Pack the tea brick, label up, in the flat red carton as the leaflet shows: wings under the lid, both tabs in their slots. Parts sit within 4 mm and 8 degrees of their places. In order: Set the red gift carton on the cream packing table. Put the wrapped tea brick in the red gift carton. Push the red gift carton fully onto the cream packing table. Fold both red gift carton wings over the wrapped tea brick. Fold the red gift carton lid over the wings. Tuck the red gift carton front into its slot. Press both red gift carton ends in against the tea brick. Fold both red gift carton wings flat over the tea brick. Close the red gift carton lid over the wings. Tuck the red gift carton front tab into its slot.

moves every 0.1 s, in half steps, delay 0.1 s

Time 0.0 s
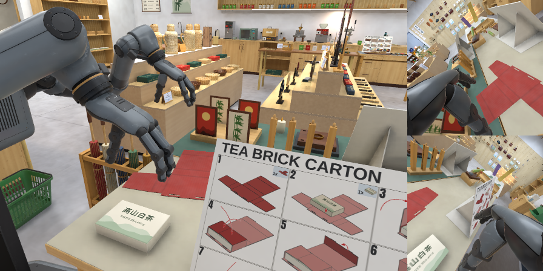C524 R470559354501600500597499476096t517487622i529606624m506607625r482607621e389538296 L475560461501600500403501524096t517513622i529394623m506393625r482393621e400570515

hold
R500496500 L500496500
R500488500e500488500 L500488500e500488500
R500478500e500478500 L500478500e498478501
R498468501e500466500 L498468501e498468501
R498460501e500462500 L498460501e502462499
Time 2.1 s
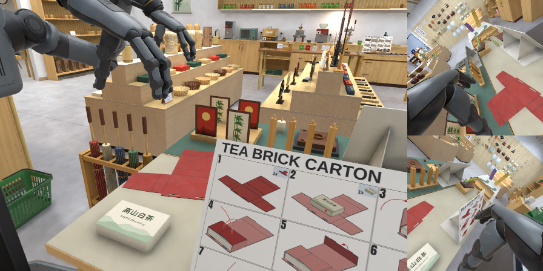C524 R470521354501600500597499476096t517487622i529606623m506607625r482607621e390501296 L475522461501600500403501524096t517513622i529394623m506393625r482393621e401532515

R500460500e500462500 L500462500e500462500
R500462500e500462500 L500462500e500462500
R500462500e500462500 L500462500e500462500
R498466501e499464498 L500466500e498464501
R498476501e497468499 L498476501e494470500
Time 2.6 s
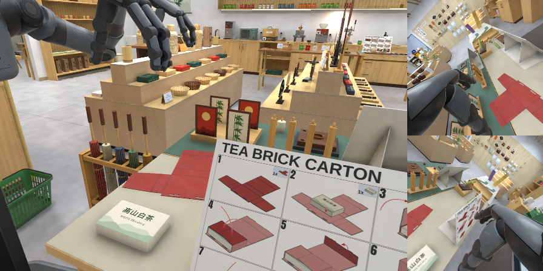C524 R470511354501600500597499476096t517487622i529606623m506607625r482607621e390490296 L475512461501600500403501524096t517513622i529394623m506393625r482393621e401522515

R500486500e497480499 L497486499e494482500
hold
hold
L503498501
hold
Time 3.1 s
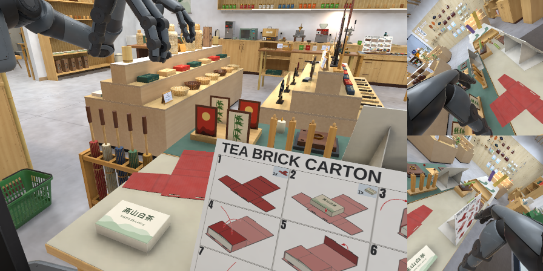C524 R470509354501600500597499476096t517487622i529606623m506607625r482607621e389488296 L475510461501600500403501524096t517513622i529394623m506393625r482393621e400520515

hold
B503500500
B514500500
B529500501
B542500501
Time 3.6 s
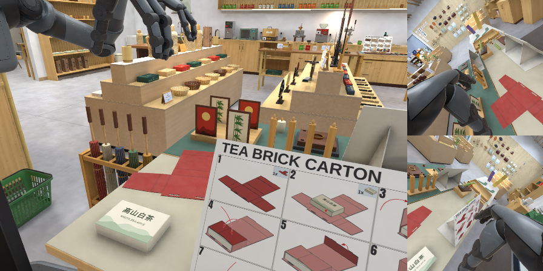C524 R474508354502600500597498476096t517487622i529606624m506607625r482607621e396488295 L479509460502600499403502524096t517513622i529394623m506393625r482393621e406520514

B547500501
B545500501
B537500501
B523500501
R482490504 L482492504
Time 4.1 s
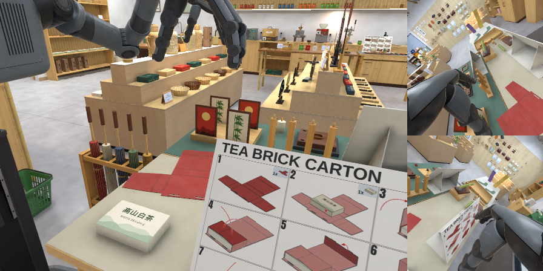C524 R499510348500600500597500476096t517487622i529606623m506607625r482607621e417488290 L504511455500600500403500524096t517513622i529394623m506393625r482393621e426520509

hold
hold
hold
hold
hold
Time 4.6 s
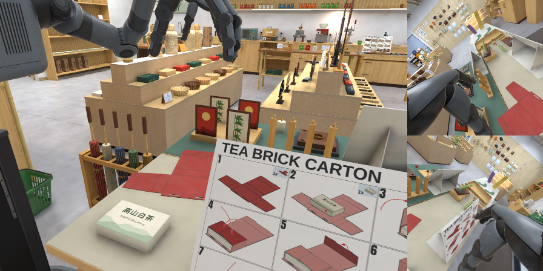C524 R497509349501600500597499476096t517487622i529606623m506607625r482607621e416488290 L501510455501600500403501524096t517513622i529394623m506393625r482393621e426520509

hold
hold
hold
hold
hold
